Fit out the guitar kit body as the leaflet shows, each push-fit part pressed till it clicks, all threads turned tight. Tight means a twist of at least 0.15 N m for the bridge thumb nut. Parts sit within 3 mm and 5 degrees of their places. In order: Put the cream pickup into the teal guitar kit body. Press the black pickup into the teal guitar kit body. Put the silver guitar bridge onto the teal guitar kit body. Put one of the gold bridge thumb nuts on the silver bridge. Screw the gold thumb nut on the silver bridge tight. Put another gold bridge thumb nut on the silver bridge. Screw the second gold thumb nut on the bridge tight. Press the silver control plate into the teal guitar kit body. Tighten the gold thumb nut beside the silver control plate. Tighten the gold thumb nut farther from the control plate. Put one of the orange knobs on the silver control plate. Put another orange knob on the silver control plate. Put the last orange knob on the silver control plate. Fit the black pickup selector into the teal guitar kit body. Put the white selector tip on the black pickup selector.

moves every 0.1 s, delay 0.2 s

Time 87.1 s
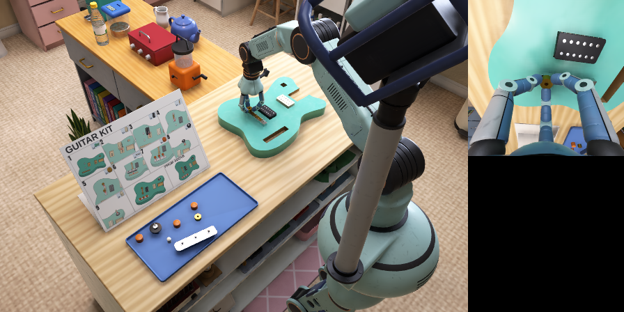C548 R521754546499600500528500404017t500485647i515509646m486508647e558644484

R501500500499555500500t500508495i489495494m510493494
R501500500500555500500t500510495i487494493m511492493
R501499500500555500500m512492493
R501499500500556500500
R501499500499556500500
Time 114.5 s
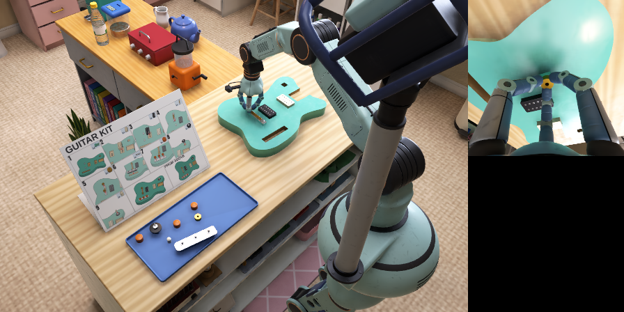C548 R521755547499600500520500598014t500486645i516505646m489509646e558645485

R499499501500516500500t500520488i466489477m525481479
R499499501500510500500i466490477m524480479
Ri467492478m524479479
Ri468494479m524478479
hold
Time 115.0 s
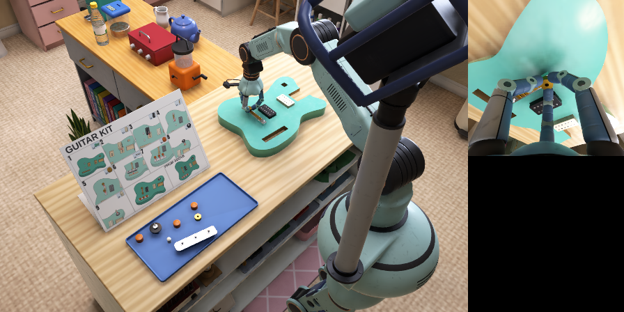C548 R521755547499600500543501590014t500486644i515503645m489511646e558645485

Ri467495479m524477478
hold
R500498500
R501497500t501520488i466496479m523476479
hold
Rt501520488i466497479m523475478
hold
R501498500t501520488i466498479
R501498500500503500500
R501498500500509500500t501520488i465499479m523474478
R501498500500513500500
R501498500500514500500
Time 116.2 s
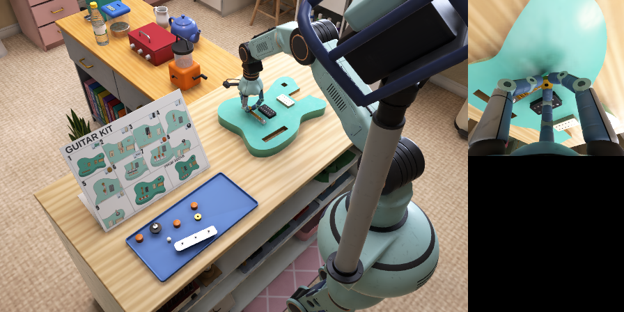C548 R521755547500600500545500589014t500486644i515504645m488510646e558645485

R501498500500514500500t501520488i466500479m522473477
R501498499500514500500
R502498499500511500500t501520488i466501479m522471476
hold
Rt501520488i465503479m521469476
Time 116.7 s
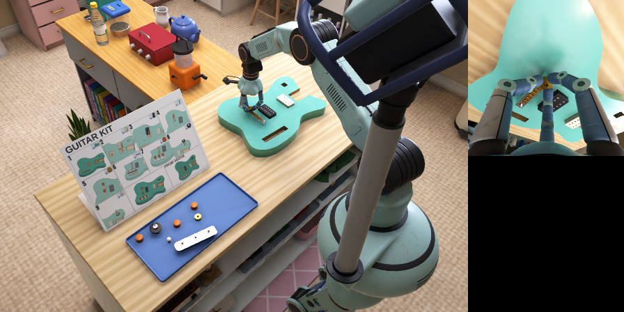C548 R520755547500600500565500576014t500486644i514503645m489511646e558645484

Rt501520488i465503480
Rt501520488i465504480
R502498499500497500500t501511494i480499490m515485489
R502498499500490500500t500501500i500499500m501500500
R502498499500485500500t500498500i502501500m498501500
R501497499500483500500t500496500i503502500m496502500
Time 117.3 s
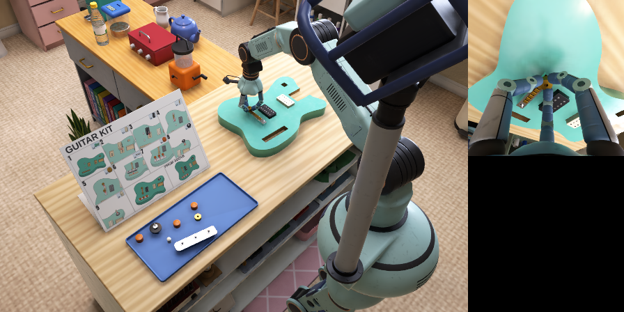C548 R520755547500600500564500577014t500486644i514504645m488511646e558645484

R501497500500483500500t500493500i505505500m492502500
R501497500500484500500t500492501i505507500m493501500
R500491498500488500500t500495501i503506500
R498479496500494500500t500498501i501504501m497499500
R494476484500494500500
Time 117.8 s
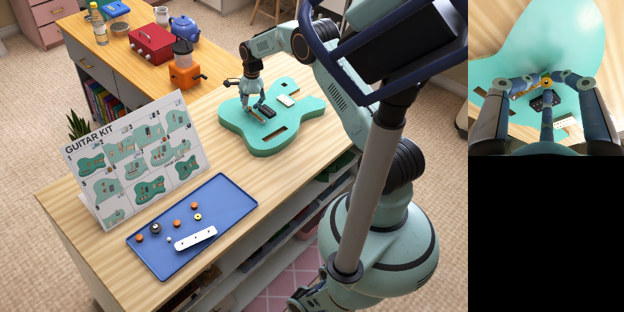C548 R521753547499600500539500592028t500478645i520508646m482514646e559644484

R487482466500490500500
R481492453500487499500
R480498449500486499500
R480502447499485500500
R480502448499485500500
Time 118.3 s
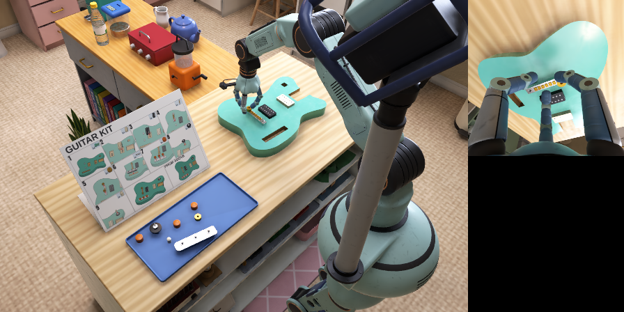C548 R516745534500600501522499598033t500476646i521512647m479513646e557633475

R480502447499485500500
R480502448499485500500
R481503448499485500500
R480502448500485500500
R480502448500485500500
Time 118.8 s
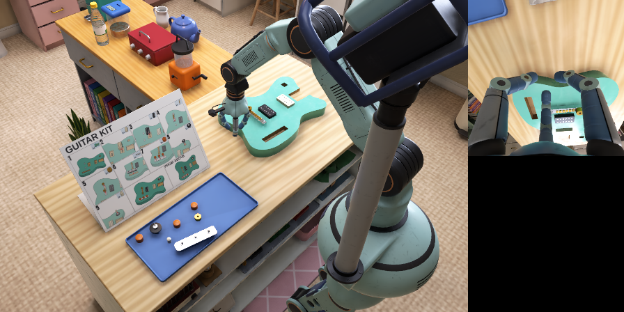C548 R505746505500600500493500600033t500476646i521512647m479513647e551624461

R480502448499485500500
R480503448499485500500
R480502449499485500500
R480502448499485500500
R480502448499485500500
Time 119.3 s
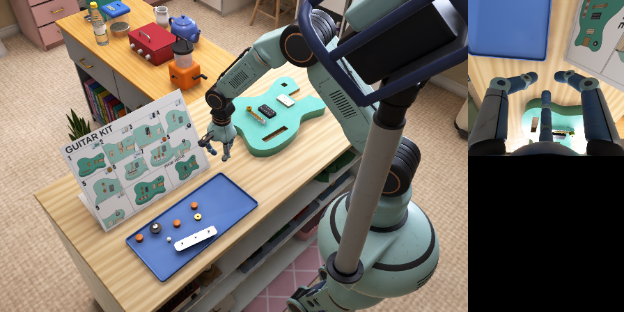C548 R495747477500600501466499594033t500476646i521512647m479513647e545621448

R481503448499485500500
R481503448499485500500
R480504449500485500500
R480507449500485501500
R485512459499488501500
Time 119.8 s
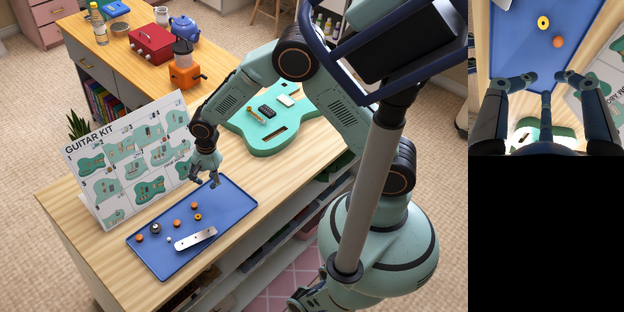C548 R484749448500600500440500580033t500476646i521512647m479513647e539621434

R491516477499494500500
R496516491499498500500
R499510498
R500505500
hold
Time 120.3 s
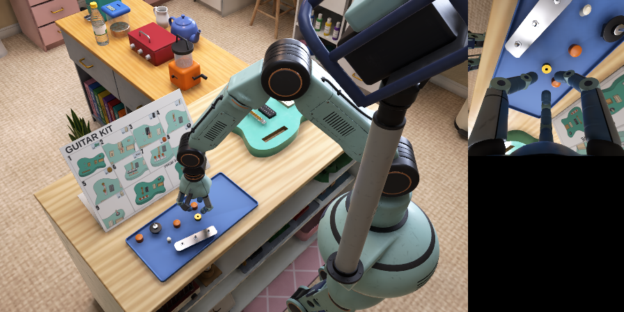C548 R477755431500600500427500569033t500476646i521512647m479513647e532626425

hold
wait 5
R500501500
hold
hold
hold
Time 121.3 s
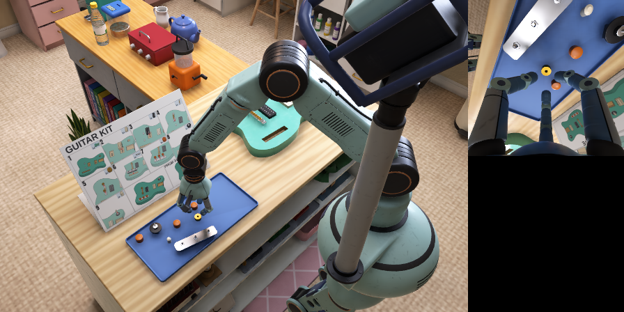C548 R477757430500600500427500569033t500476646i521512647m479513647e531626426

R500510499
R500520499
R500524499
R500521500
R501515500
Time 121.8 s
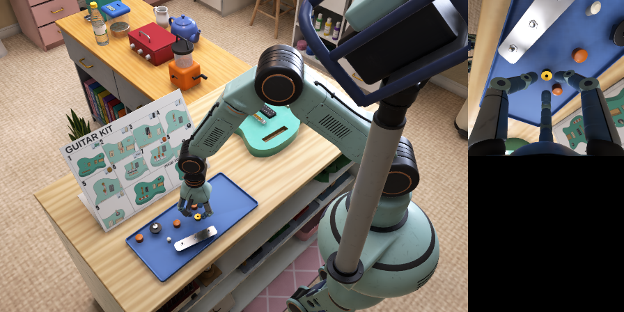C548 R477762430500600500427500569033t500476646i521512647m479513647e529629426

R501509500
R500504500
hold
hold
Rt500504500i495498500m504497500
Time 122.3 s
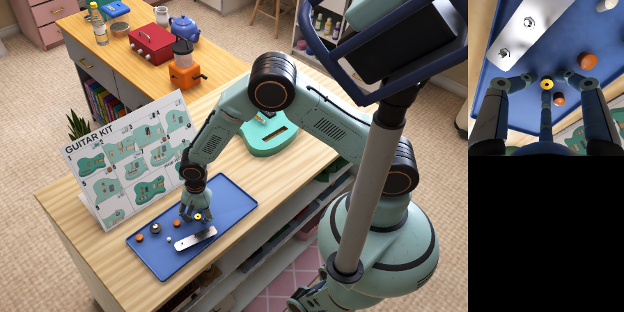C548 R477768430500600500427500569032t500476646i521512647m479513647e526634426

hold
Rt500504500i495497500m504497500
Rt500504500i495497500m504497500
Rt500504500i495497500m504498500
Rt500504500i495497500m504498500
Rt500502500i499499499m501500500
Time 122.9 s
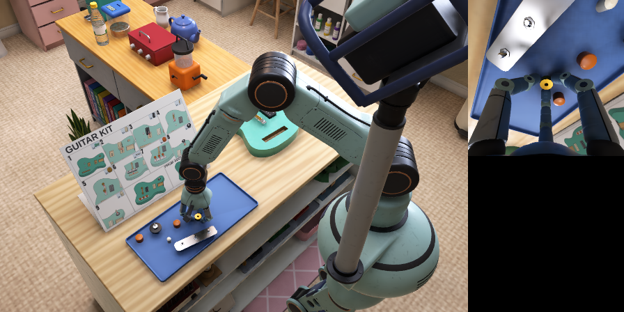C548 R477768430500600500427500569020t500482646i515509647m484509647e526634426

Rt500503499i495497497m505498498
Rt500506497i491495495m509495495
Rt500508496i487493493m512493493
hold
Rm511494494
Ri489495494
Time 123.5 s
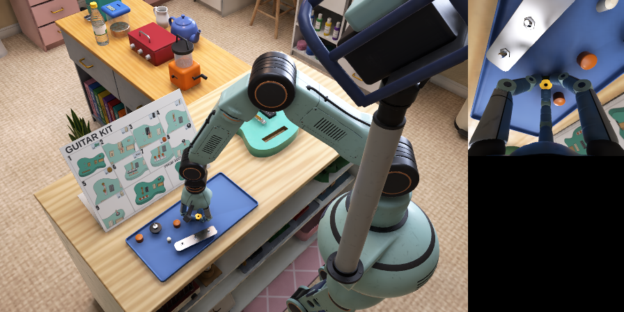C548 R477768430500600500427500569016t500484646i514507647m485508646e526634426

hold
hold
R500496500
R500490500
R500481500
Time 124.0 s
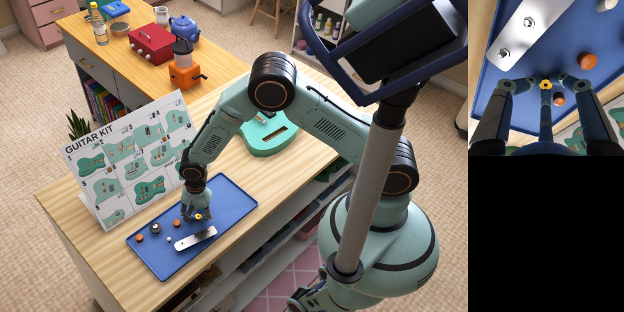C548 R477768430500600500427500569016t500484646i513507646m486508646e526634426

R501472501500498500500
R505463509500492500500
R511462520500485500500
R519474533500477500500
R525488543500470499500
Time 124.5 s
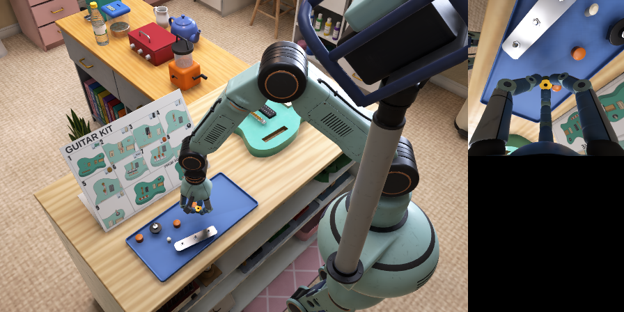C548 R478756432500600500424500565016t500484646i513507646m486508646e532626426

R527496547501466499500
R527498547501465500500
R527498546501465500500
R527497547501465499500
R527497547501465499500i489496495m510493494
